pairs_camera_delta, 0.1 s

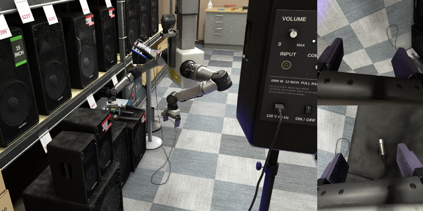R -378 69 2495, 9 99 -8, -99 7 -14, 94. L 84 110 1987, -6 90 42, -68 -35 65, 94. Base. Camera 1806, 0 -91 -42

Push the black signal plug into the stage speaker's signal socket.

R: position x=-8 y=+10 z=+9 rotation rx=+0.0 ry=-0.2 rz=-0.1 grip=-15 | L: position x=+0 y=+0 z=+0 | base forward=+0 left=+0 turn_left=+0.0
